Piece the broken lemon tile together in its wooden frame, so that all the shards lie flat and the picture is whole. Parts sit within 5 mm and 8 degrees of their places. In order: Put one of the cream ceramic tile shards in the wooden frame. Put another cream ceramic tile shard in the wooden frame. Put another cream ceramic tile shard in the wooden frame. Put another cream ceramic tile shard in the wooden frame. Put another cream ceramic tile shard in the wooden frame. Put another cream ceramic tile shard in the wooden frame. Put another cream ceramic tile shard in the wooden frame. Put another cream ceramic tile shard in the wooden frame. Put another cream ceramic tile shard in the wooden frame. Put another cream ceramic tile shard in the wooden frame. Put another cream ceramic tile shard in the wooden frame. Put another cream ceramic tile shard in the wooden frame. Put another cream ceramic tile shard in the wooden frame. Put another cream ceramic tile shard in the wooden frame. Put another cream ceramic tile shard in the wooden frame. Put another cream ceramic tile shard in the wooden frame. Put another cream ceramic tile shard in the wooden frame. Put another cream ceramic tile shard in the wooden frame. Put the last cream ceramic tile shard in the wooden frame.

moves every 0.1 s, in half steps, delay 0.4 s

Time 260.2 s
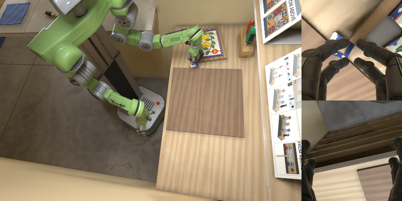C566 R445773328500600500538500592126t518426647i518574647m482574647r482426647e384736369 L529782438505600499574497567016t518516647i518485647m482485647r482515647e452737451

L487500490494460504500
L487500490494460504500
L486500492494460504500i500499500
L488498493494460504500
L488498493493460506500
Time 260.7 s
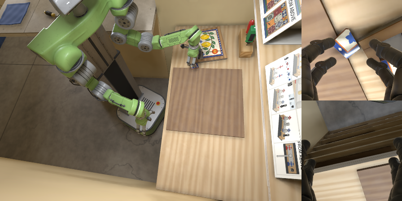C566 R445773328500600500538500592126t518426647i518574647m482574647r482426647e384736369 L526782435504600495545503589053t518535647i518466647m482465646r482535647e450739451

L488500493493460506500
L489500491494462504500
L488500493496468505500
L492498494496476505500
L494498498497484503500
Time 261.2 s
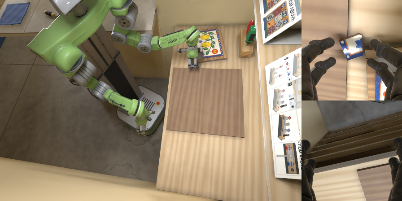C566 R445773328500600500538500592126t518426647i518574647m482574647r482426647e384736369 L523782432503599490508509599054t518535647i518465647m482465646r482535647e449742452

hold
hold
L496512500500500500500t500499500i500501500m500502500r500498500
L495526502500498500500t500496499i500506499m500506499r500494499
L497534503t500499500i500501500m500501500r500499500
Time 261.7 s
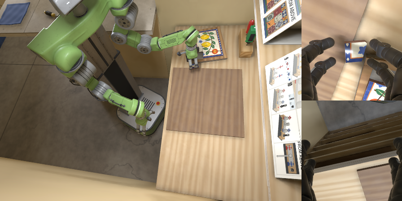C566 R445773328500600500538500592126t518426647i518574647m482574647r482426647e384736369 L521782431502599487484513598054t518535647i518465647m482465646r482535647e448744452

L497532503
L497524501
L497516501i500499500r500501500
L497508501
hold
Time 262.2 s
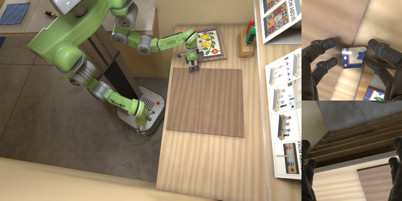C566 R445773328500600500538500592126t518426647i518574647m482574647r482426647e384736369 L521788431502599487483513598050t518533646i518468646m482468646r482532646e447747452

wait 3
Lm500503501r500497501
hold
Lm500503501r500497501
Lm500504501r500496501
Lm500504501r500495501
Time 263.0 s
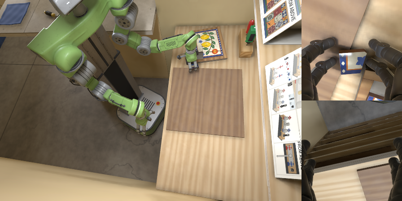C566 R445773328500600500538500592126t518426647i518574647m482574647r482426647e385736369 L520791431502599487483513598052t518534647i518466647m482466646r482534646e446749452

Lm500504501r500495500
Lm500505500r500494499
Lm500505500r500493499
L499502502
hold
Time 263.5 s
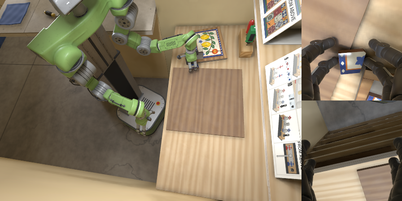C566 R445773328500600500538500592126t518426647i518574647m482574647r482426647e385736369 L520791431502599487483513598052t518534647i518466647m482469648r482528648e446749452

Lr500495499
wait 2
L499500502m500504500
L499498502
L497496501
L498492499
L498486499
L499482497502500501500
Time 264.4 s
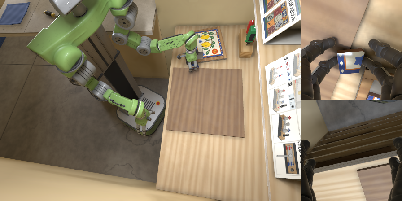C566 R445773328500600500538500592126t518426647i518574647m482574647r482426647e385736369 L520791431503599487483513598052t518534647i518466647m482469649r482526648e446749452

L500484489506500501500
L501490477511500500500
L502494464514500502500
L505498457516500503500
L505502457512500503500
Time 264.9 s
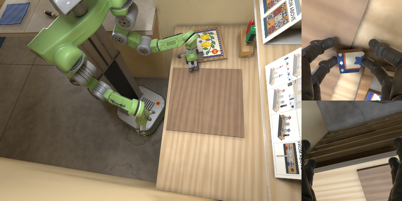C566 R445773328500600500538500592126t518426647i518574647m482574647r482426647e384736369 L520788431502599488483512598052t518534647i518466647m482469649r482526648e446747452

L505504458e518494484
L502504470e511498489
L501504483e504500495
L499504491
L499502497
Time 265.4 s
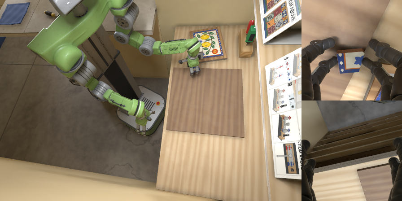C566 R445773328500600500538500592126t518426647i518574647m482574647r482426647e385736369 L522788421500600500483500599052t518534647i518466647m482469649r482526648e452745447

hold
L499500502
hold
hold
L497500501m500503500r500497499
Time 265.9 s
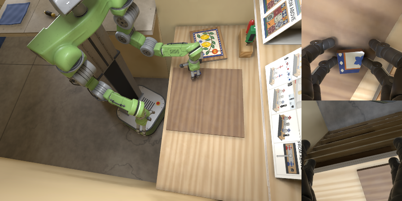C566 R445773328500600500538500592126t518426647i518574647m482574647r482426647e384736369 L523789417500600500483500599052t518534647i518466647m482469649r482526648e454745446

Lm500501500r500499500
L497500501m500499500r500501500
Lt500502500i500498500r500502500
Lt500503500i500497500m500498500r500502500
Lt500504500i500496500m500497500r500503500
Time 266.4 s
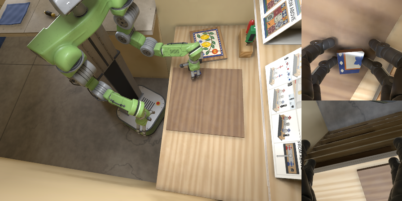C566 R445773328500600500538500592126t518426647i518574647m482574647r482426647e384736369 L523789417500600500483500599052t518534647i518466647m482469649r482526648e454745446

Lt500506500i500494500m500494499r500507500
L499496502t500506500i500494500m500490498r500513499
L499484502t500503500i500496500m500493498r500511499
L500472500t500499500i500500499m500497498r500507499
L511466500500502500500i500501500r500502499
